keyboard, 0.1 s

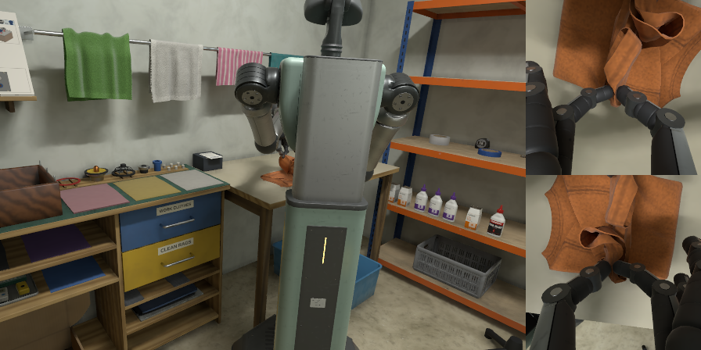R 215 411 1651, -32 90 30, 57 -7 82, 1, tips 0 -12 144, 23 80 144, 0 7 144, -23 80 144. L 132 410 1731, 21 98 -3, -51 9 -86, 1, tips 0 12 144, 23 -84 143, 0 -7 144, -23 -83 143. Base. Camera 1286, 2 29 96, 100 -6 0

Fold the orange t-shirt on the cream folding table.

R> a1 r1 s1 x1 L> a1 r1 s1 x1
